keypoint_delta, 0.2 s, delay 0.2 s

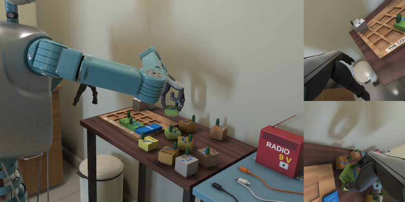R 104 449 1215, -3 99 -17, 98 0 -18, 30, tips 15 15 124, 15 77 126, 6 44 63. L -280 501 1368, -11 99 -13, -63 -17 -75, 96, tips 15 12 123, 21 -106 124, 4 -106 125. Base. Camera 559, 2 33 94, 100 -5 0

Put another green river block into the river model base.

R425504534506501513467500494t500517498i502483497m500501500 L500500500 B500500500
